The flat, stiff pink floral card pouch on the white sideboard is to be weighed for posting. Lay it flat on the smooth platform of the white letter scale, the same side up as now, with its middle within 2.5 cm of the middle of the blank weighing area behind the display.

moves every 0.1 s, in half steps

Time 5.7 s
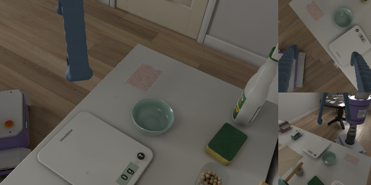C548 R473600369500600500524500403190e394439418

R498498500500500500472
R508506506496498498500
R525520515488496495460
R541534524477492491468
R552544529471490488460
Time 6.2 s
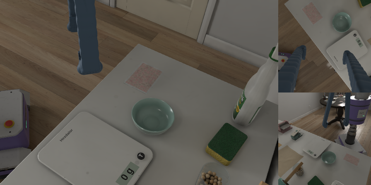C548 R480605372504599488528488405128e396438423

R554546531471490486472
R550544529473490485500
R545538526475490487472
R539534524479490489500
R535530522481492489500
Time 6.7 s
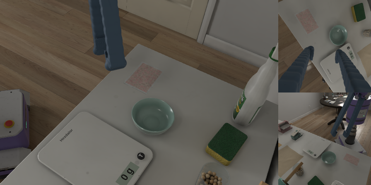C548 R493617379516593467534463413079e404440436

R531526518481494491473
R531526518483494491500
R535526518483492491500
R531526516483492491500
R533526518481494491472
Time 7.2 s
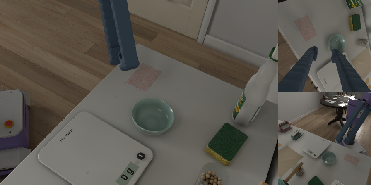C548 R502625385525585454536448423047e413446445

R535528520481494491500
R539530522479492489500
R543532522477490487476
R549538525475490487500
R550540527475490487500
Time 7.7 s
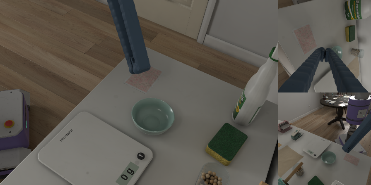C548 R514635391536572440536430438000e428459456

R539528524479492489500
R525514515485494491500
R508504506
hold
R498496498
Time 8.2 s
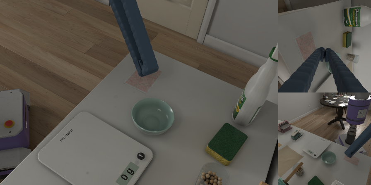C548 R519639394541564435534423446000e436470463

hold
hold
hold
R496494498
R496494498
hold
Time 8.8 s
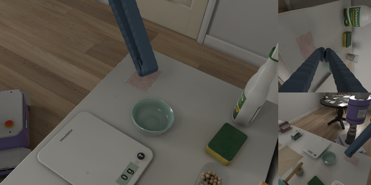C548 R518639393541564436534424445000e436470463

hold
hold
R508512508
R519528515
R523540517
R521538513
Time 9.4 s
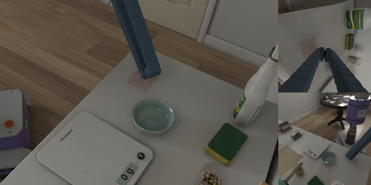C548 R522644396541565435534424445000e439475465

R508528506
R500516504
R482506509
R465506520
R450506529
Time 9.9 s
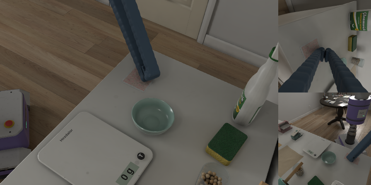C548 R521648399541564435534423446000e441478467

R438506533
R436506532
R440506529
R453506523
R467504516
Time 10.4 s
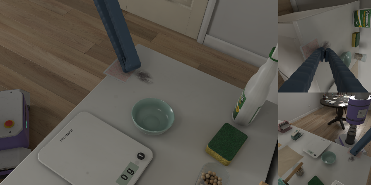C548 R507648407542564436534423446000e439475474

R480490509500502502500
R484476509498500500500
R479468517492498494500
R470468530483496489500
R458478546477494485500
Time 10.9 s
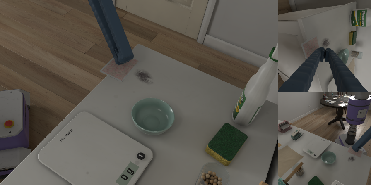C548 R501643412545559433532419451000e438474481

R451488555473494481524
R449496555469492480500
R455500551469492478540
R470512534473494479523
R481526519475496481500
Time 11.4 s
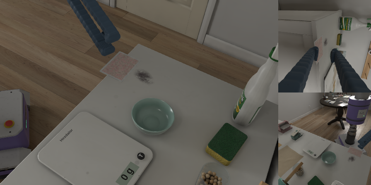C548 R490644425558532426519405474046e445502510

R489530511479496485500
R494526506483496487500
R496516500489498491500
R498508498
hold
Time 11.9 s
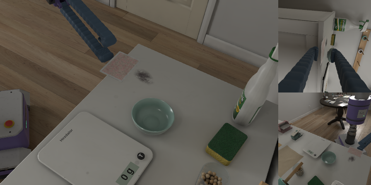C548 R489650426562517424510401487046e448527518

hold
hold
hold
R505496490
R515496481
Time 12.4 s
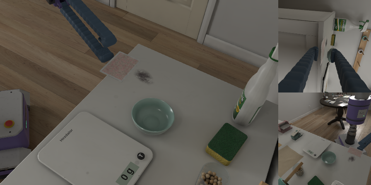C548 R490650426562517424511401487046e449527517

R523498473
R523496473
R517496477
R511496483
hold
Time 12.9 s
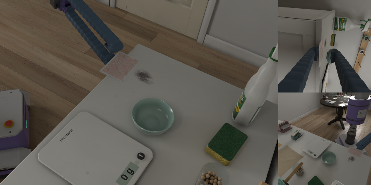C548 R495650419562517424511401487046e452526508

hold
R498496500500498500460
R498498500500500500460
R500498498500500500461
hold
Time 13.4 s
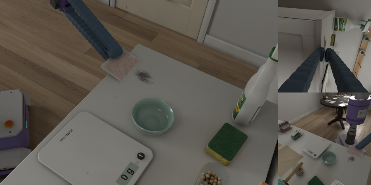C548 R495650419562517424511401487000e452526508

R498496498
hold
hold
hold
R498492500
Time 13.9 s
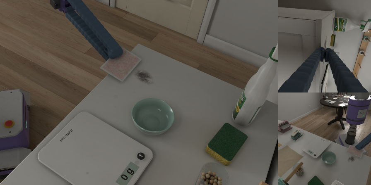C548 R495650419563517424511402487000e452526508

R502472496504500502500
R506450492508500506500
R505434488511502509500
R505426490511502509500
R505438490508502508500
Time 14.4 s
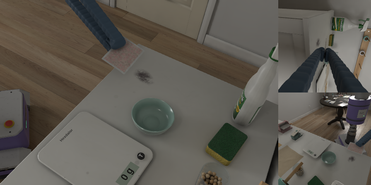C548 R497637417561526425516403480000e448503501

R504456494506500504500
R502478498502500502500
hold
hold
hold
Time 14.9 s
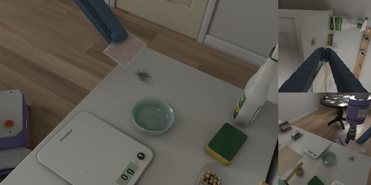C548 R497632416561529426519404477000e444493498

R494488472502500506500
R491480444507498516500
R488474419511498521500
R483468409513498525500
R485468403514498529500
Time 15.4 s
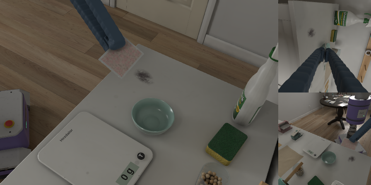C548 R495627401557542429532409472000e438475477

R485470401514498529500
R485474403514498527500
R485480403514500527500
R484488399514500529500
R483494403512498529500
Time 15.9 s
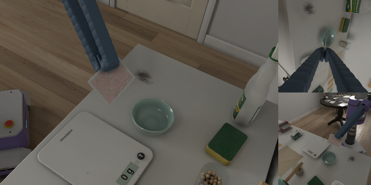C548 R491622374543564436555425462000e418450447

R485498409512498527500
R487498417509498524500
R488498425509498522500
R488502431507498518500
R490504434507498518500
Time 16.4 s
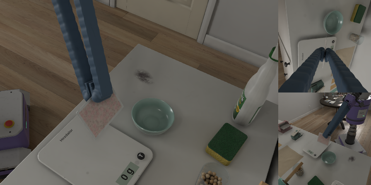C548 R487623352529578444570443457000e408445430

R491514438505500514500
R493532444503500510500
R493544454
R496542470
R495530486
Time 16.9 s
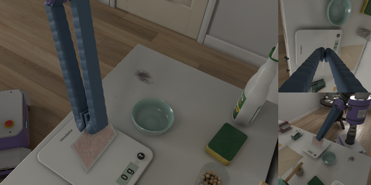C548 R485632339523582447574450455000e412452419

R498518494
R498508498
hold
hold
hold
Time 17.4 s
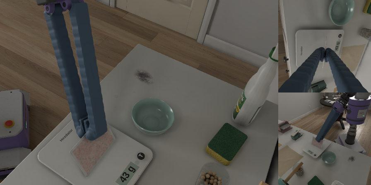C548 R485635338523581446574450455000e413454418

hold
hold
R500498502
hold
hold
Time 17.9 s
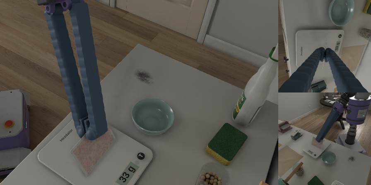C548 R485635338523581446574450455000e414455418

hold
R500496498500500500530
hold
hold
R498498500
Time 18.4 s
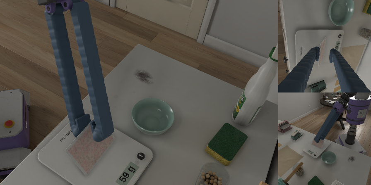C548 R486635338523581446574450455036e414455418

R496498502
R490504505
R482512509
R477518513
R475518513
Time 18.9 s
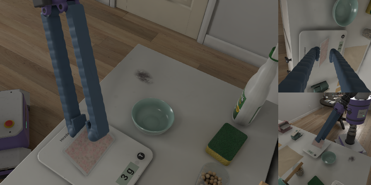C548 R483638340523581446574450456036e414455418

R471514516
R471506516500500500511
R469482518
R469458516500500502523
R471434514
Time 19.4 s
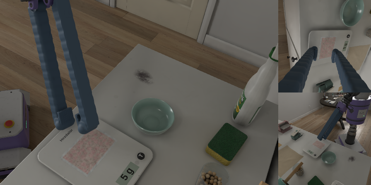C548 R475636344523581446574449456059e411451420

R475422513502500502511
R477416511
R477424511
R482444509
R490462505
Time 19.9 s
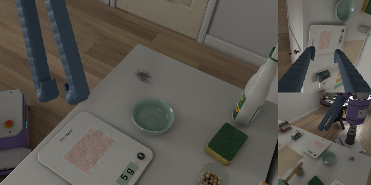C548 R469616348523581447574450456070e396437427

R496482500
hold
hold
hold
hold
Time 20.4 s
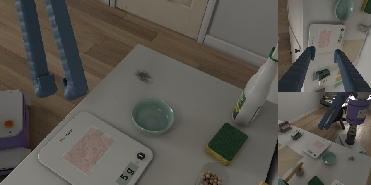C548 R469615348523581447575450456070e395436428

hold
hold
hold
hold
hold
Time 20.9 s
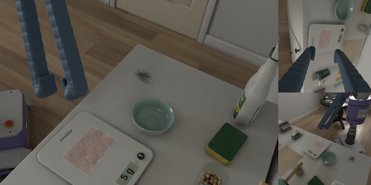C548 R469615348523581447575450456070e395436428

hold
hold
hold
hold
hold
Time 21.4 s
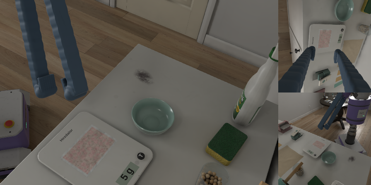C548 R469615348523581447575450456070e395436428

done
